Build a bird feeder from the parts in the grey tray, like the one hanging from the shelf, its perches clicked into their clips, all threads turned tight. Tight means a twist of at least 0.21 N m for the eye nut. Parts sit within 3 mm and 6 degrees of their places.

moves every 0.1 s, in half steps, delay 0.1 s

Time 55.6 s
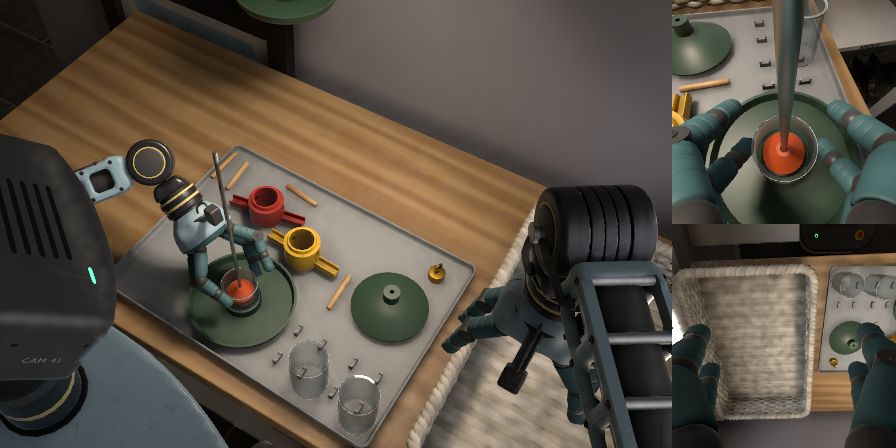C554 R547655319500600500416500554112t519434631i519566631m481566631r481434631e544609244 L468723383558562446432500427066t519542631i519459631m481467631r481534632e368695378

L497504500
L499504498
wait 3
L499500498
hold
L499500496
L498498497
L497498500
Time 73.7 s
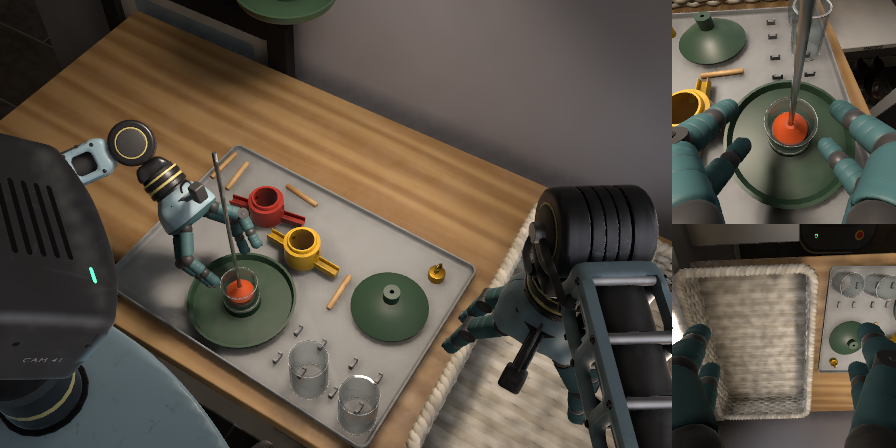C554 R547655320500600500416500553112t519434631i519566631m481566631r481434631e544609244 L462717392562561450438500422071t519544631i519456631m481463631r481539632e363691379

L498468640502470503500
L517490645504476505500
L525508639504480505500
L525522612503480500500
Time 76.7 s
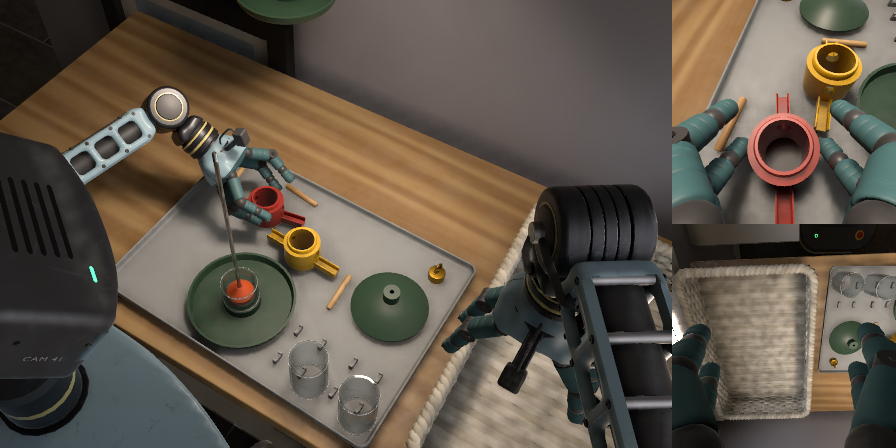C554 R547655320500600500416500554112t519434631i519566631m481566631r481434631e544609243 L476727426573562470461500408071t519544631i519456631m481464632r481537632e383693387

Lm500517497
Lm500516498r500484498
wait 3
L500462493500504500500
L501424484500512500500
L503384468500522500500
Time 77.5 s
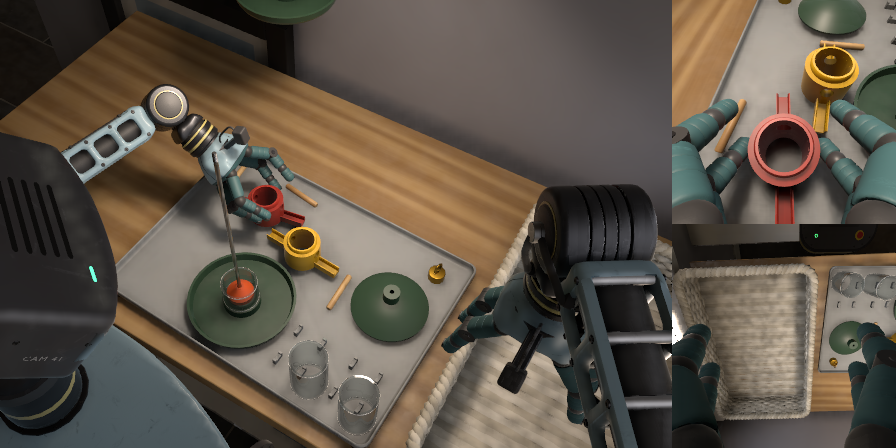C554 R547655320500600500416500553112t519434631i519566631m481566631r481434631e544609243 L476724426572562469460500408071t519544631i519456631m481465632r481535632e383693387

L505362454500532500500
L506350442500536500500
L505344441500534500500
L504340442500526500500e524452535
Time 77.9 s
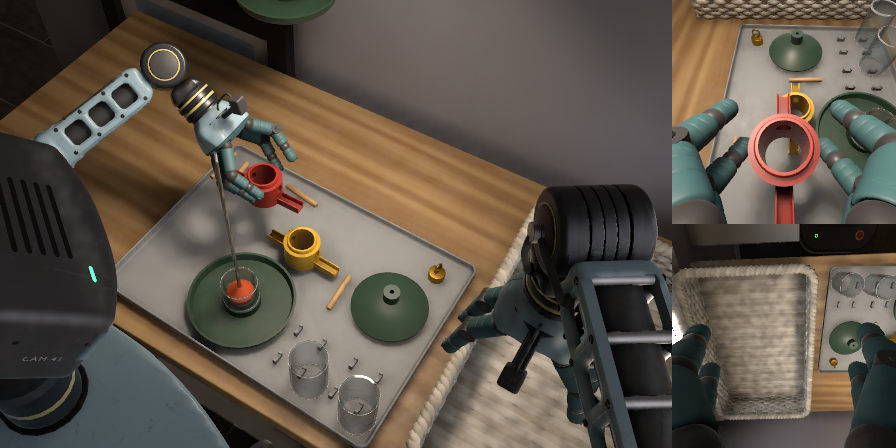C554 R547655320500600500416500554112t519434631i519566631m481566631r481434631e544609243 L477701418566562457445500416071t519544631i519456631m481465632r481535632e384688392

L503336445499516498500e524448535
L501332449499506498500
L499330453499498498500
L496332455499492498500
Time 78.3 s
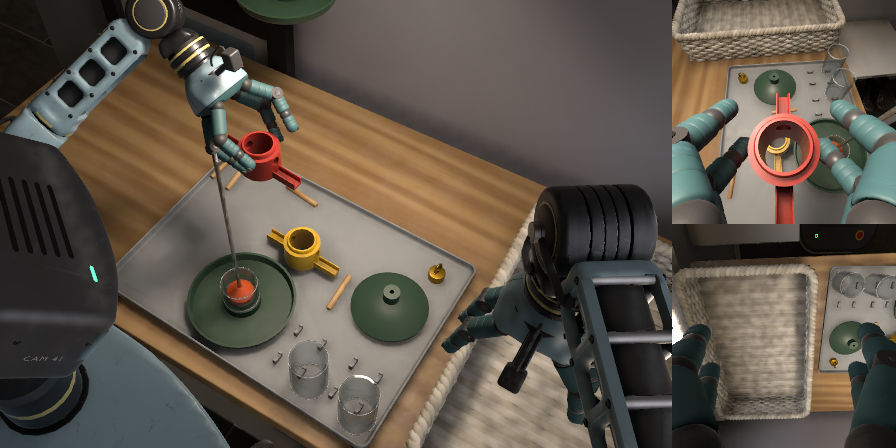C554 R547655320500600500416500554112t519434631i519566631m481566631r481434631e544609243 L477673409562562452439500421071t519544631i519456631m481465632r481535632e388679398

L492334453499488498500
L484340442499486498500
L477350430499488498500
L462382413
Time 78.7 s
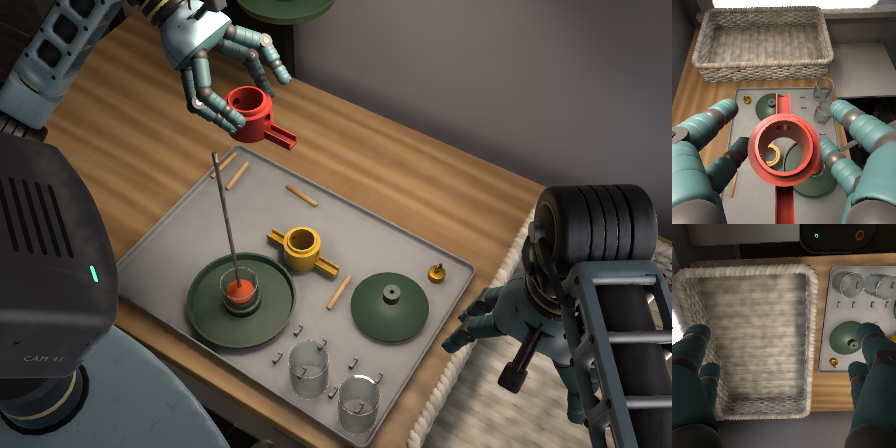C554 R547655320500600500416500554112t519434631i519566631m481566631r481434631e544609243 L476645401565562457445500417071t519544631i519456631m481465632r481535632e392668402

L455418404499500498500
L457464417500506500500
L466504438500508500500
L480556467
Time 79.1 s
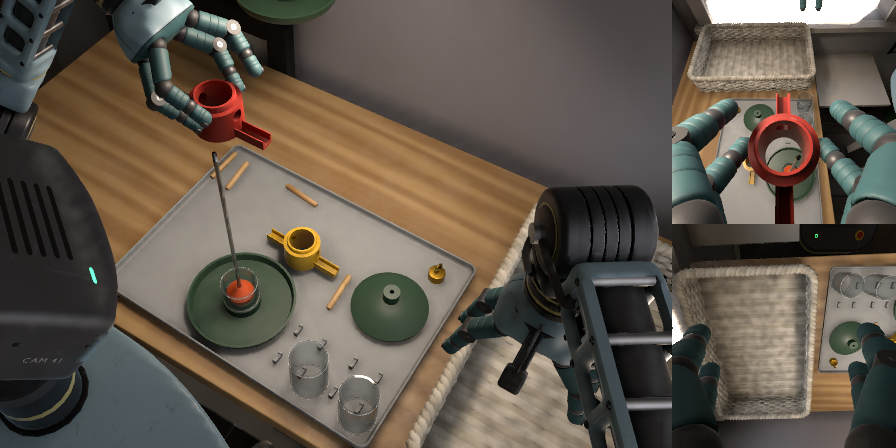C554 R547655319500600500416500553112t519434631i519566631m481566631r481434631e544609243 L469632386566562458445501416071t519544631i519456631m481465632r481535632e392661404

L491602484497504500500
L496638495
L496658498
L497668500
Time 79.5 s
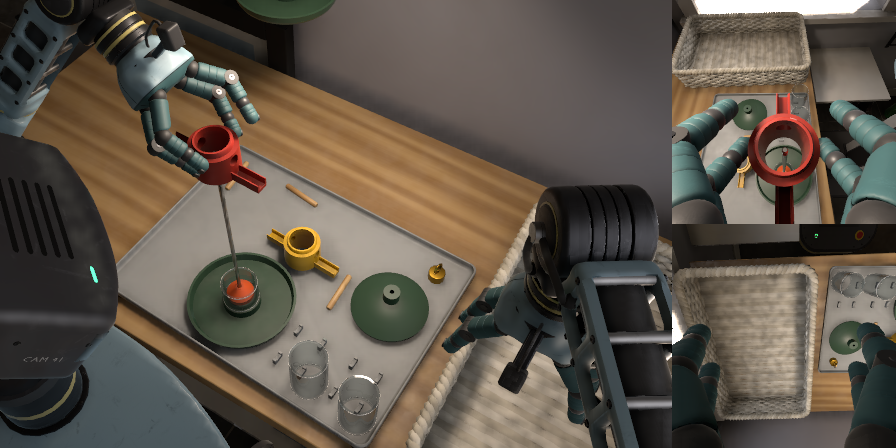C554 R547655320500600500416500553112t519434631i519566631m481566631r481434631e544609243 L468650383565561456444500417071t519544631i519456631m481465632r481535632e384671400

L497670500
L499670498
L498670497
L496666498
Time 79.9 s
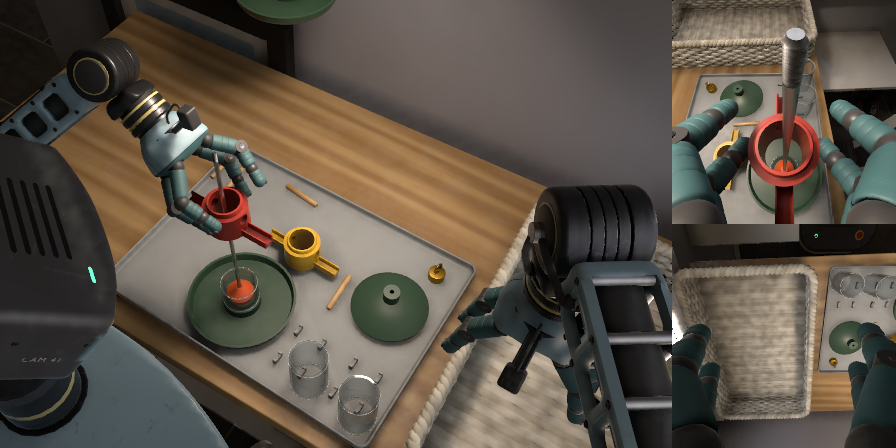C554 R547655320500600500416500554112t519434631i519566631m481566631r481434631e544609243 L468679383565561455443500418071t519544631i519456631m481465632r481535632e372685389

L496658498
L496632498
L496600498
L497558500
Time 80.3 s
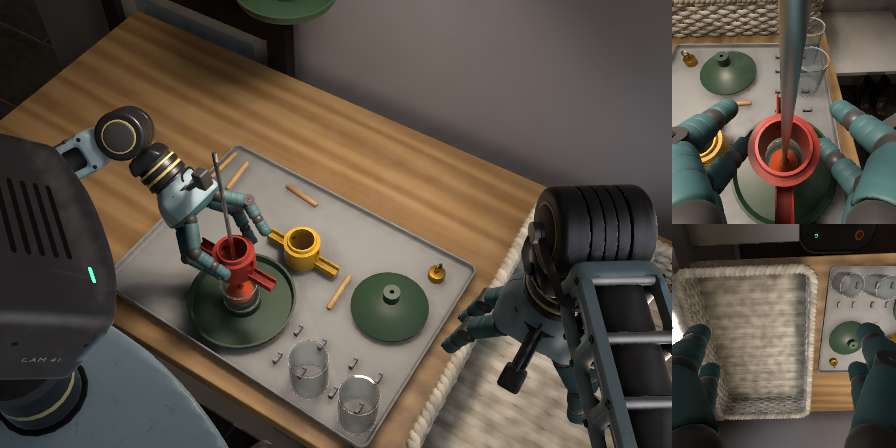C554 R547655320500600500416500554112t519434631i519566631m481566631r481434631e544609244 L468705383565561455443500418071t519544631i519456631m481465632r481535632e365692379

hold
L499506498
hold
hold
hold
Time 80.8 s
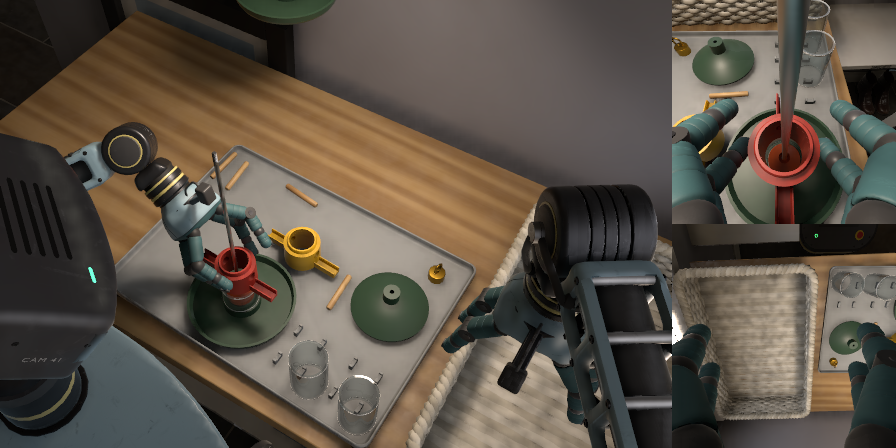C554 R547655320500600500416500553112t519434631i519566631m481566631r481434631e544609244 L468710383565561455443500418071t519544631i519456631m481465632r481535632e364693377

L500502497
L499508496500498500500
L499510496
L499512496
L499510498
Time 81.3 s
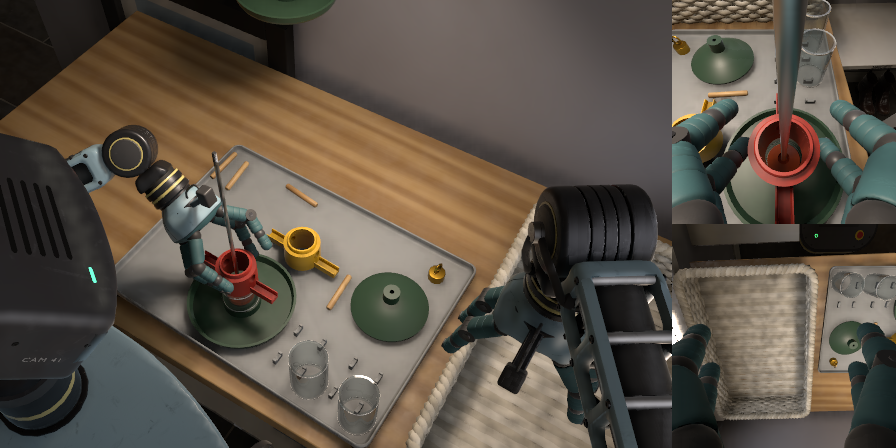C554 R547655320500600500416500553112t519434631i519566631m481566631r481434631e544609244 L468711383565561456444500417071t519544631i519456631m481465632r481535632e364693377

L499510498
L499508498
L499506498
L499504498
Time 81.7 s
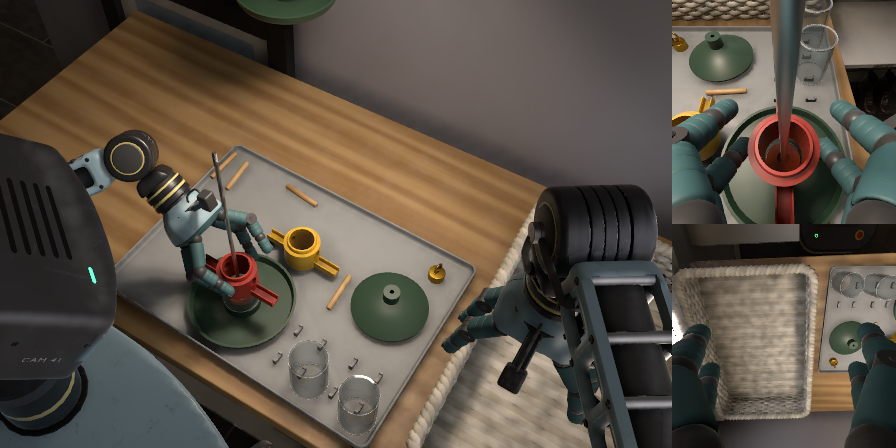C554 R547655320500600500416500554112t519434631i519566631m481566631r481434631e544609244 L468713383565561456444500417071t519544631i519456631m481465632r481535632e364694376

hold
L497502500
hold
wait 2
Lm500512499r500488499
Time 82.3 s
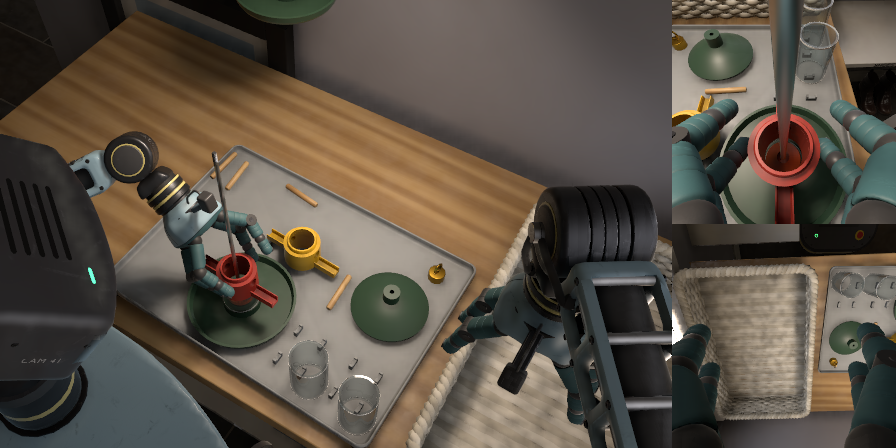C554 R547655319500600500416500554112t519434631i519566631m481566631r481434631e544609244 L468714383565561456444500417071t519544631i519456631m481464632r481536632e363694376

Lm500504500r500496500
Lt500501500i500499500m500499500r500501500
Lt500501500i500499500m500498500r500502500
Lt500499500i500501500
Li500501500
L499498498
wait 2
L474476515
L447454530
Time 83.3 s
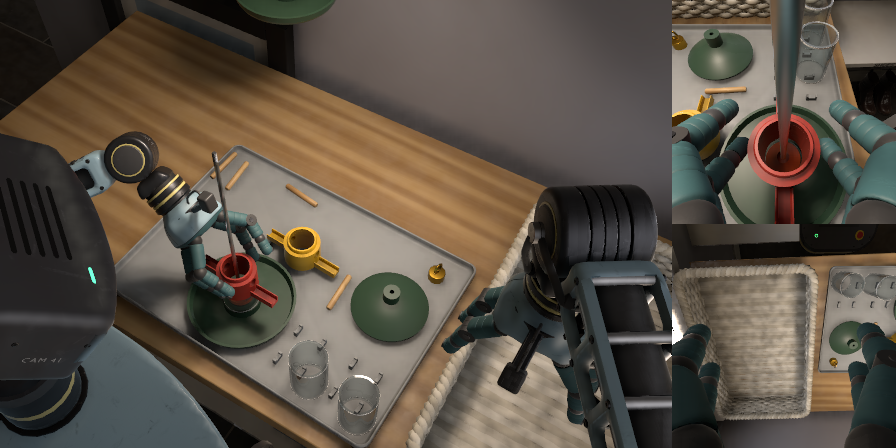C554 R547655320500600500416500554112t519434631i519566631m481566631r481434631e544609244 L468714383565561456444500417070t519543631i519456631m481463632r481538632e363694376

L419436536500500497500
L408432525498502494500m500495499r500505499
L413444491494506492500
L432462454492510489500
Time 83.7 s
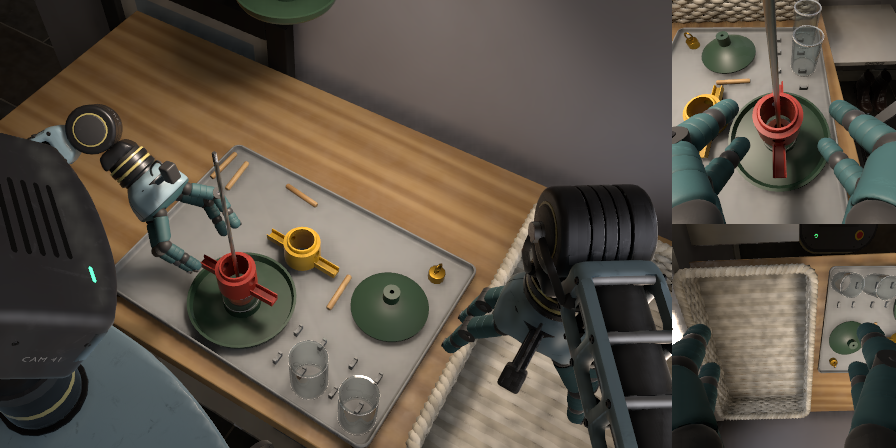C554 R547655320500600500416500553112t519434631i519566631m481566631r481434631e544609244 L455704388567560456444501417070t519543631i519457631m481461632r481540631e355687375

L472486413493512490500r500502500
L511504386495512494500i500501500
L553518372497510500500e517528492
L583522371501508504500e549546515
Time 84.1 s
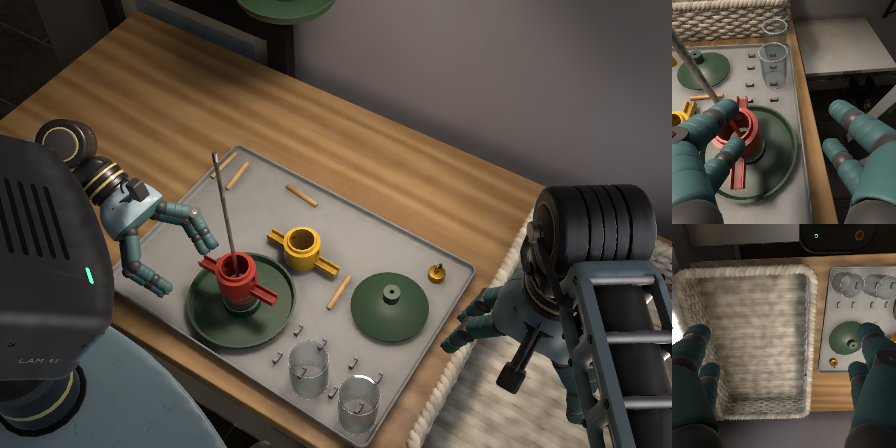C554 R547655319500600500416500554112t519434631i519566631m481566631r481434631e544609244 L451701374566555450439501421070t519543631i519457631m481458631r481543631e347684368

L606524379505504506500e586568527
L621522388508498507500e616582527
L633520401508492507500e641588516
L641516415506486505500e655582502
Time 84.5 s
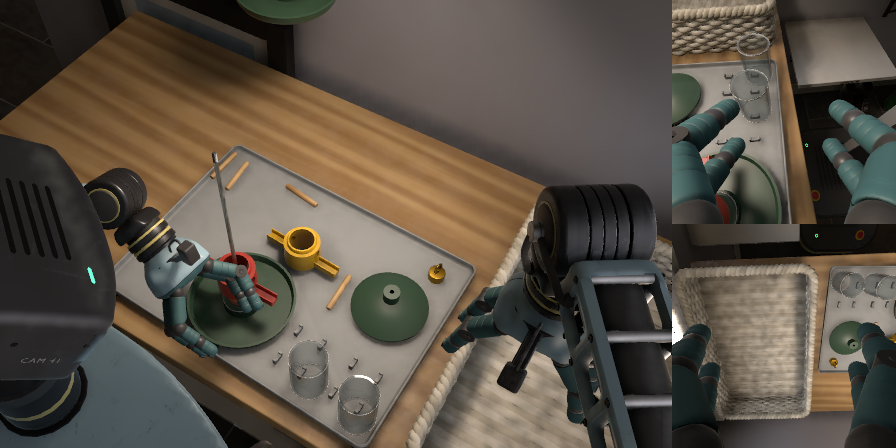C554 R547655320500600500416500554112t519434631i519566631m481566631r481434631e544609244 L469706354563559450438500422070t519543631i519457631m481458631r481543631e359694371

L644512435504478505500
L639508455503474500500
L617512469502476499500
L587514479502482499500
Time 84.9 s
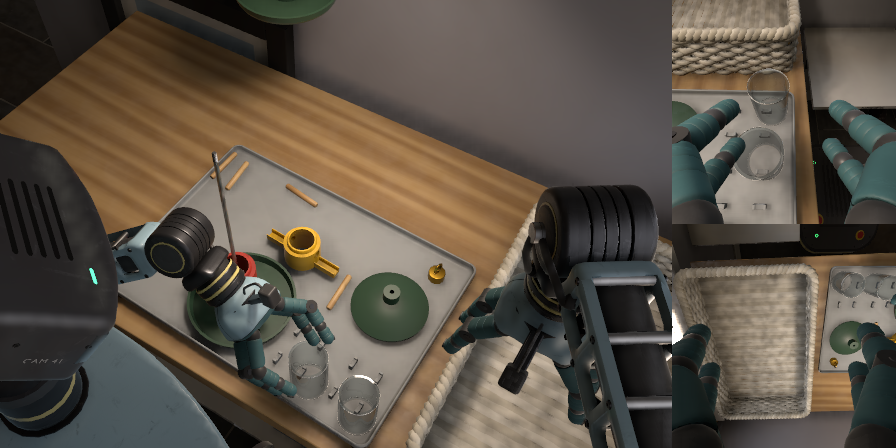C554 R547655319500600500416500554112t519434631i519566631m481566631r481434631e544609244 L494709344567562459448500415070t519543631i519457631m481458631r481543631e385707371

L550512487502488499500
hold
L505502496
hold
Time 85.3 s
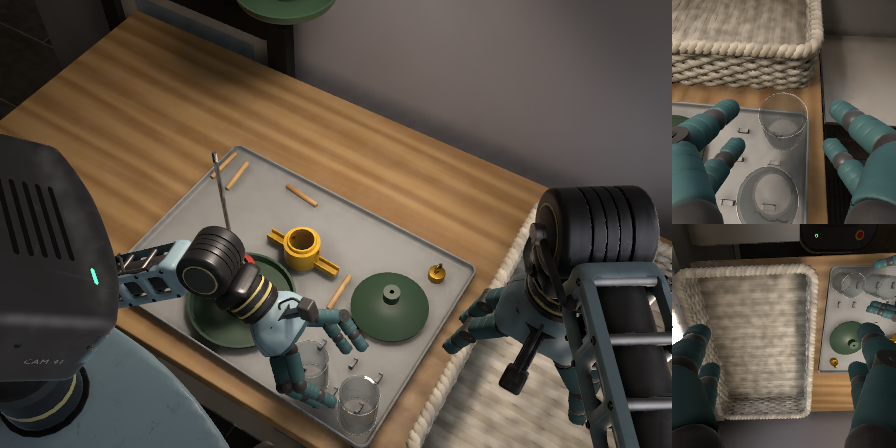C554 R547655319500600500416500554112t519434631i519566631m481566631r481434631e544609244 L503711342570562464453500412070t519543631i519457631m481458631r481543631e395709368

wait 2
L497500500
hold
L497500502
L497500502
hold
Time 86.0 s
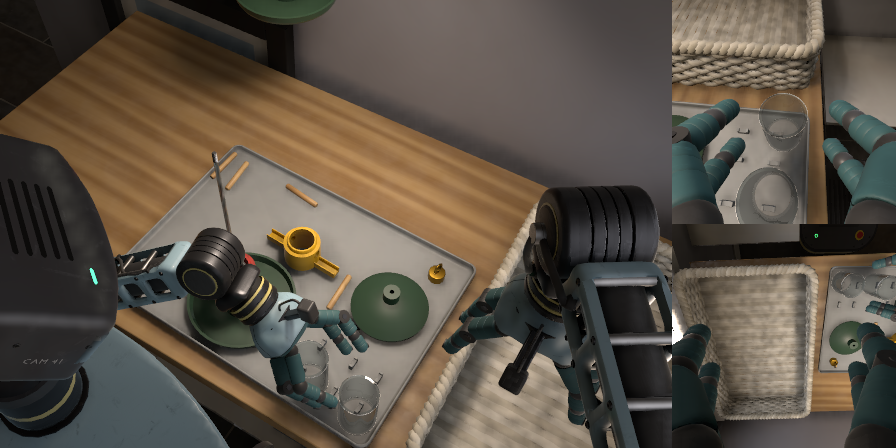C554 R547655319500600500416500554112t519434631i519566631m481566631r481434631e544609244 L503711342570562464454501411070t519543631i519457631m481458631r481543631e395710368

hold
hold
L516522488t500498500i500501500m500501500r500499500
L536544478
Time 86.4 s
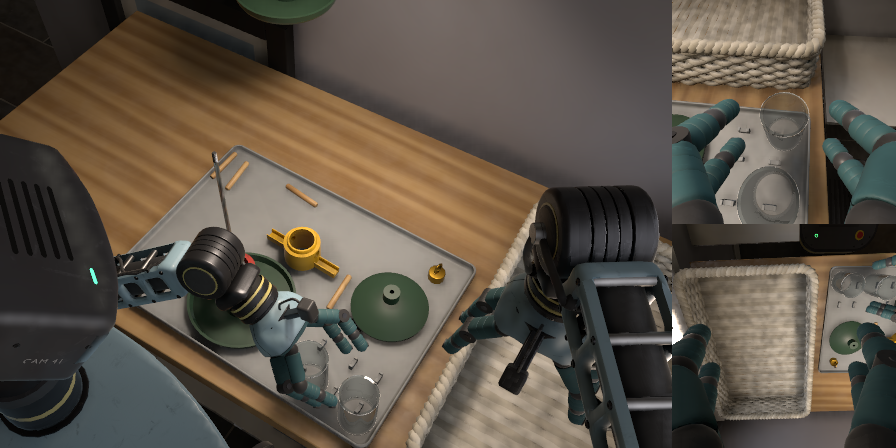C554 R547655319500600500416500554112t519434631i519566631m481566631r481434631e544609244 L503711342570562464454501411070t519543631i519457631m481458631r481543631e395709368

L549556472t500499500
L548552474
L531536481500500500500
hold
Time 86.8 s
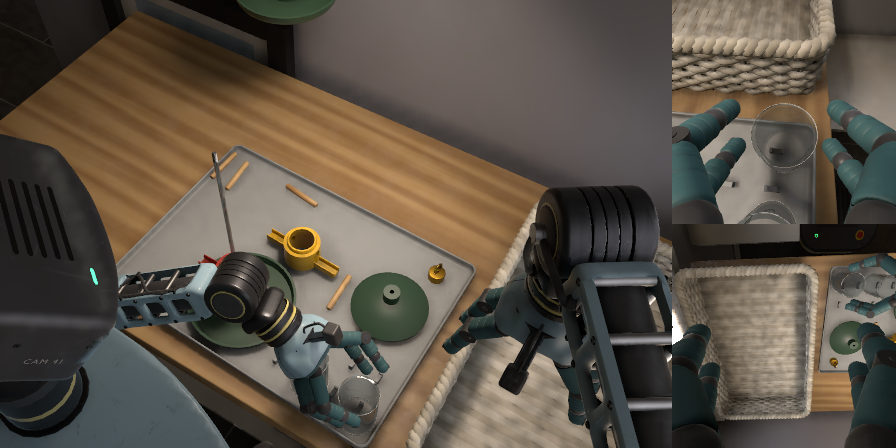C554 R547655319500600500416500554112t519434631i519566631m481566631r481434631e544609244 L511720338570562464453500412068t519542631i519458631m481458631r481542631e400711364

hold
hold
hold
hold
Lm500514500r500486500
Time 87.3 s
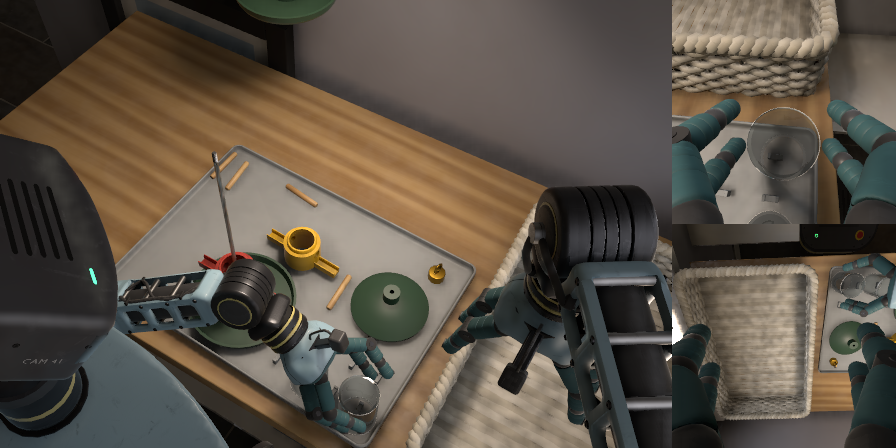C554 R547655319500600500416500553112t519434631i519566631m481566631r481434631e544609244 L512722337570562464453500411068t519542631i519458631m481458631r481542631e401711363

Lm500509502r500491502
Lm500514499r500486499
Lm500515498r500485498
Lm500515497r500485497
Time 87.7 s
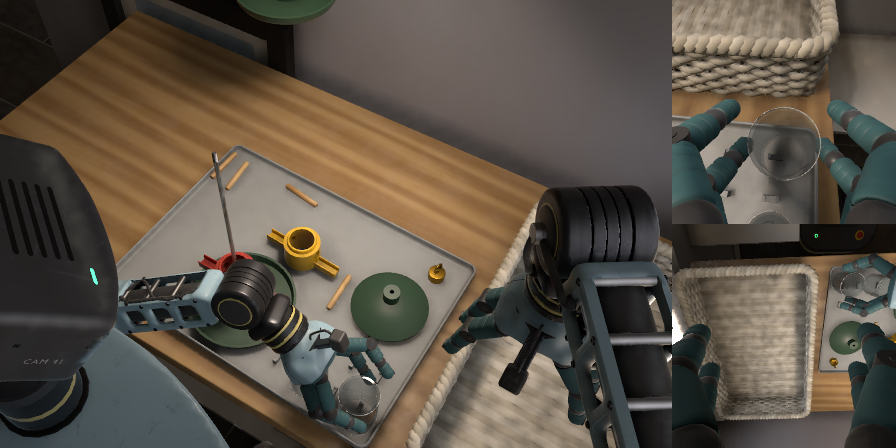C554 R547655319500600500416500554112t519434631i519566631m481566631r481434631e544609244 L512721337570562464453500411068t519542631i519458631m481466632r481534632e401711363

Lm500515498r500485498
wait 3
L497462500
L496420501
L485376507
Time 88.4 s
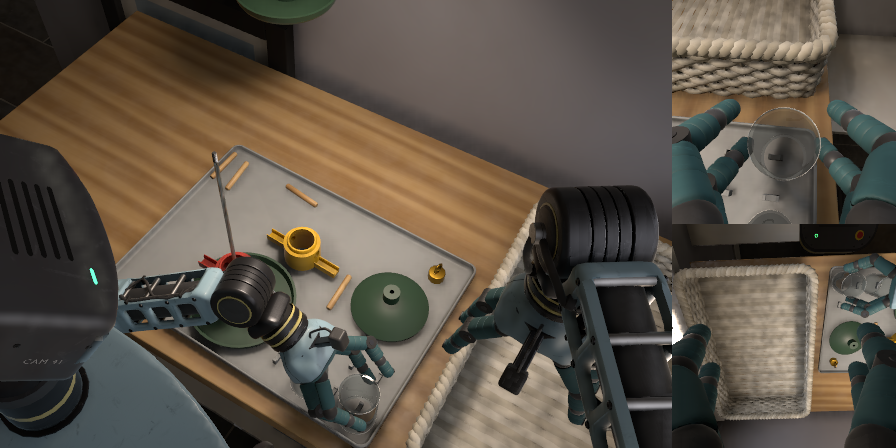C554 R547655319500600500416500554112t519434631i519566631m481566631r481434631e544609244 L512718337570562464454500411068t519542631i519458631m481467632r481533632e402711363

L471354512500502500500
L453344521
L439342526
L430344533499504498500
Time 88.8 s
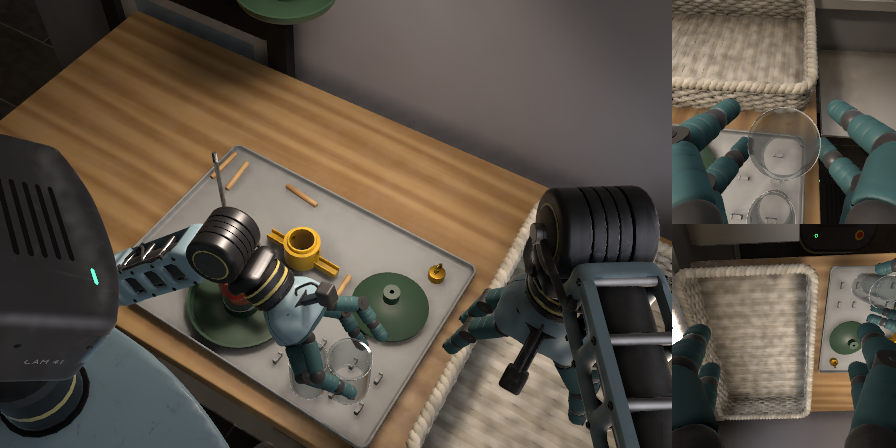C554 R547655319500600500416500554112t519434631i519566631m481566631r481434631e544609244 L507694340569562463453500412068t519542631i519458631m481467632r481533632e408708369

L427348540500506500500
L429352549500510500500e543432570
L431354555500514500500e523402596
L434356562500518500500e500380608
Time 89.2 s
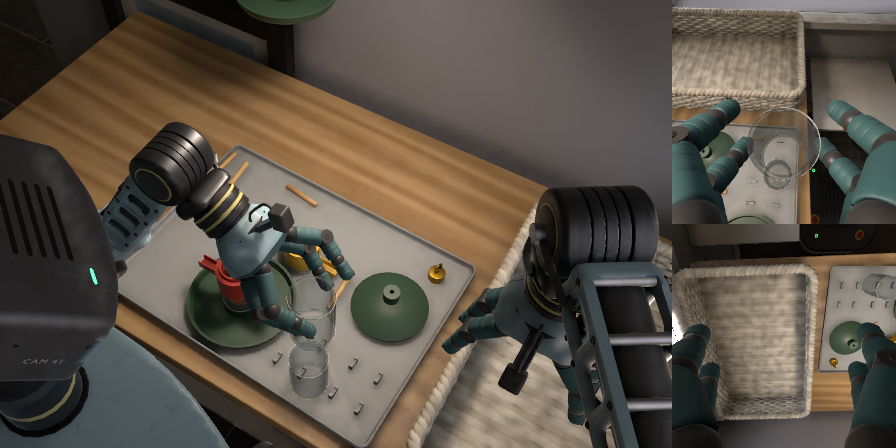C554 R547655319500600500416500553112t519434631i519566631m481566631r481434631e544609244 L495668347568562461450500413067t519542631i519458631m481467632r481533632e416699378

L435356570500522500500e480372603
L432360579500522500500e462374589
L430366586499520498500e447376573
L424376595499516498500e434386558
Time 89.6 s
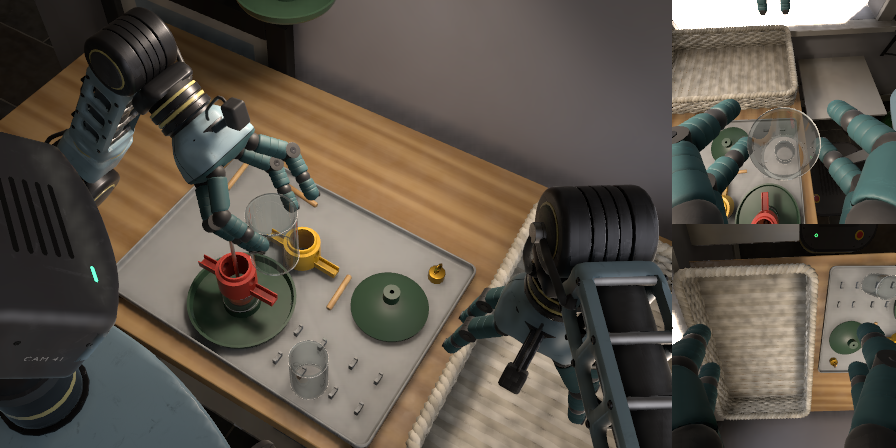C554 R547655320500600500416500554112t519434631i519566631m481566631r481434631e545609243 L484645359563562453440500420067t519542631i519458631m481467632r481533632e414679396

L422390602499514498500e423394544
L425412600499510498500e419414529
L434440588499508498500e425432517
L453482564e439470506
